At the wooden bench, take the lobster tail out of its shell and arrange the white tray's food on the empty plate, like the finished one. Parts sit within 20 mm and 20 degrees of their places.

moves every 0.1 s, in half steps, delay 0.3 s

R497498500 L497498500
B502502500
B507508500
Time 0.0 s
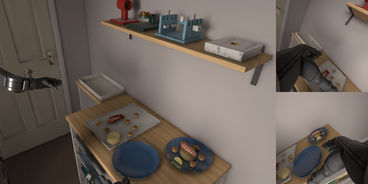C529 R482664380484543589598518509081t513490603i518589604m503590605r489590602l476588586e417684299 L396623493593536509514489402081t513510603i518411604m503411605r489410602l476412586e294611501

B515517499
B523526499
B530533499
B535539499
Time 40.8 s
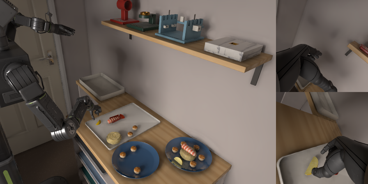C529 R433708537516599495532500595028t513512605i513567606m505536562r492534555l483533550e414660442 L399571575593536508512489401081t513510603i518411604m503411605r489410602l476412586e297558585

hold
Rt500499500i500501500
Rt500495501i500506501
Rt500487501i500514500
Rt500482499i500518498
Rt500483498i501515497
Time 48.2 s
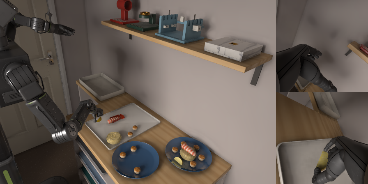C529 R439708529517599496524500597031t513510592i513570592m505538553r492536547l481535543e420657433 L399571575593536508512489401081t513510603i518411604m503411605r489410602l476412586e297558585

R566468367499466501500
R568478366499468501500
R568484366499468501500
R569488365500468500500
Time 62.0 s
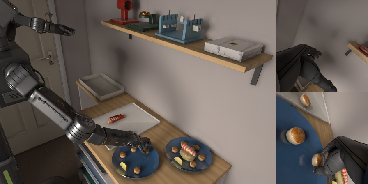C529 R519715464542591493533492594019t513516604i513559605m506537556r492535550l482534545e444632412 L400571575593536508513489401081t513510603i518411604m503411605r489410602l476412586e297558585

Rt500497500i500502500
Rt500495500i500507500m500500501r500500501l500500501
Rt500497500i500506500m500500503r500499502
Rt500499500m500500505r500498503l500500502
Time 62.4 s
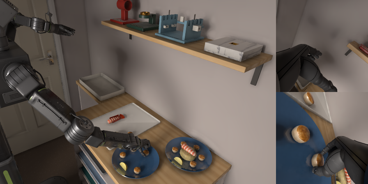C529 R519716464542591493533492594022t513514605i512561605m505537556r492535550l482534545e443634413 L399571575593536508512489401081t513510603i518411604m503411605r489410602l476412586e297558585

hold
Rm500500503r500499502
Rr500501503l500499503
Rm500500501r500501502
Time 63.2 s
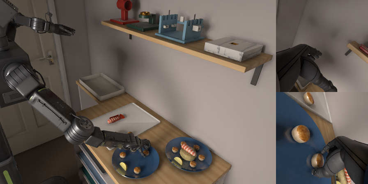C529 R519716464542591493533492594028t513511605i512567605m505537562r492534555l482533550e443634413 L399571575593536508512489401081t513510603i518411604m503411605r489410602l476412586e297558585

R496498501
hold
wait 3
R499474501
R496452501
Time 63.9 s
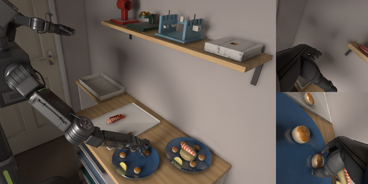C529 R518716464542591493533492594028t513511605i512567605m505537562r492534555l482533550e444634413 L399571575593536508512489401081t513510603i518411604m503411605r489410602l476412586e297558585

R490440507500502500500
R481442515
R476444521501504501500
R475444526500506500500t500499500i500501500
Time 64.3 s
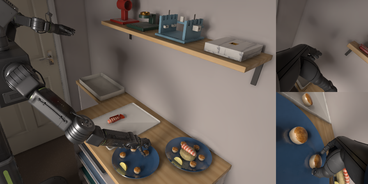C529 R519712465542591493533492594028t513511605i512567605m505537562r492534555l482533550e446628410 L399571575593536508512489401081t513510603i518411604m503411605r489410602l476412586e297558585

R465444542500506500500t500497500i500503500
R449444565500508500500
R432450589501510499500
R423458599500512497500i500501500e472548520
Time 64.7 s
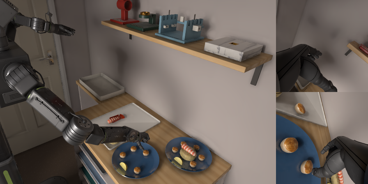C529 R515704468541591493535492593028t513511605i512568605m505537562r492534555l482533550e443628404 L399571575593536508512489401081t513510603i518411604m503411605r489410602l476412586e297558585

R417470605500512497500t500499500
R417480608500512497500
R416494610501512499500
R418506609501512499500
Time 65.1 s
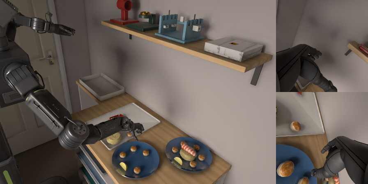C529 R505697481540591491539492592032t513509605i512570605m505537562r492534555l482533550e439635406 L399571575593536508513489401081t513510603i518411604m503411605r489410602l476412586e297558585

R430518596500512500500
R449528575500510500500
R468526548500508500500
R485518525
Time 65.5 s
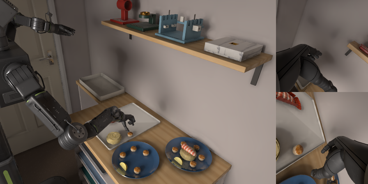C529 R492696498540591488545491589033t513508605i512570605m505537562r492534555l482533550e434645417 L399571575593536508513489401081t513510603i518411604m503411605r489410602l476412586e298558585

hold
hold
hold
hold
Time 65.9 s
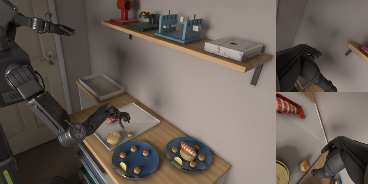C529 R487700506540591486549492587033t513508605i512570605m505537562r492534555l482533550e431649423 L399571575593536508513489401081t513510603i518411604m503411605r489410602l476412586e297558585

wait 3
R500500497
hold
R500500497
hold
hold
R509522495
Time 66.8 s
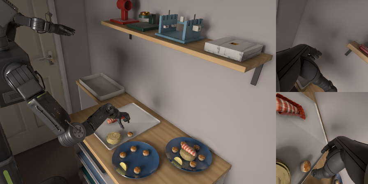C529 R487700506540591486549491587033t513508605i512570605m505537562r492534555l482533550e431649423 L399571575593536508512489401081t513510603i518411604m503411605r489410602l476412586e297558585

R519548491
R527570489
R532576487t500503500i500498500
R527568489t500505500i500495500
R523554490
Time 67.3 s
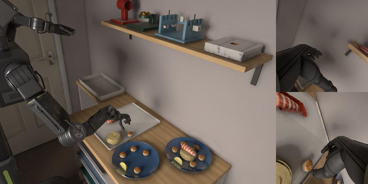C529 R490706506540591486549492587033t513508605i512570605m505537562r492534555l482533550e430650425 L399571575593536508512489401081t513510603i518411604m503411605r489410602l476412586e297558585

R512534492t500504500i500495500
R506516495501500499500t500504500i500495500
Rt500504500i500494500
Rt500504500i500494500
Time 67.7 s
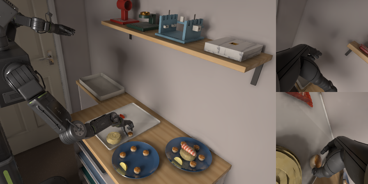C529 R494716504540591486549492587026t513513605i512565606m505537562r492534555l482533550e430651429 L399571575593536508513489401081t513510603i518411604m503411605r489410602l476412586e297558585

Rt500504500i500494500
Rt500502499i501496499
Rt500506499i501493499m500500498r500500498l500500499
Rm500500497l500500498
Rt500508499r500500497
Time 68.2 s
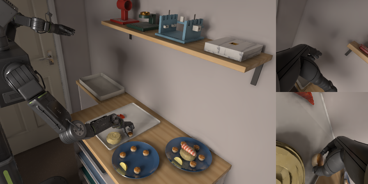C529 R494717504540591487549491587020t513516605i512560606m506537562r492534555l482533550e430651430 L399571575593536508512489401081t513510603i518411604m503411605r489410602l476412586e297558585

Rt501508499m500500497l500500498
R499496499r500500498l500500498
R500476497t501507499i501494498m500500497r500500498
R503450492
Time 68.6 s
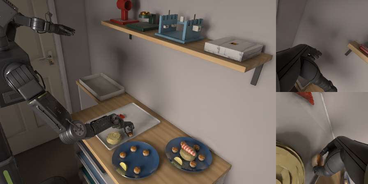C529 R494717504540591487549491587019t513516604i513559606m506537559r492534552l482533548e430651429 L399571575593536508512489401081t513510603i518411604m503411605r489410602l476412586e297558585

R511422471500502500500r499501498l500501499
R523408445500504500500
R537412415500508500500
R548426395500508500500e530444411
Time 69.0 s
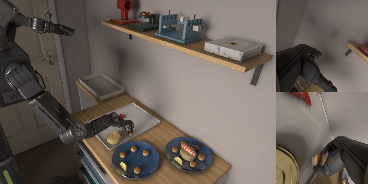C529 R495711503540591487549491587019t513517605i513559605m506537556r492534550l482534546e431650426 L399571575593536508512489401081t513510603i518411604m503411605r489410602l476412586e297558585

R554446381500508500500e527440411
R556462374499508501500
R558476370500510500500
R558488367499510501500
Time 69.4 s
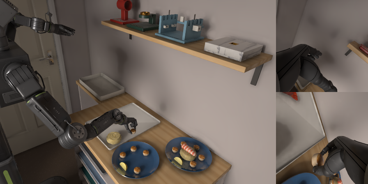C529 R501699488540591485553491584019t513517605i513559605m506537556r491535550l482534545e436642412 L399571575593536508512489401081t513510603i518411604m503411605r489410602l476412586e297558585

R559500368500510500500
R559512368500510500500
R557526373499510499500
R553540379499512499500
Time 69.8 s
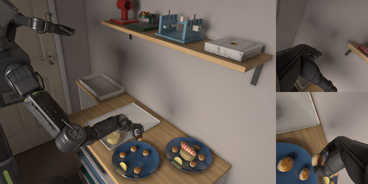C529 R511696468538591483557491582019t513517605i513559605m506537556r491535550l482534545e438633401 L399571575593536508512489401081t513510603i518411604m503411605r489410602l476412586e297559585

R540550407499510499500
R526552436500508500500
R513538467
hold
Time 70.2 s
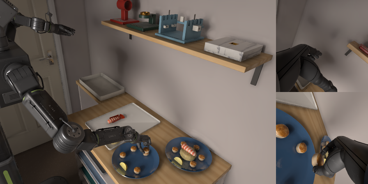C529 R520702449537591481561491578019t513517605i513559605m506537556r491535550l482534545e438629397 L399571575593536508512489401081t513510603i518411604m503411605r489410602l476412586e297559585

hold
hold
hold
hold
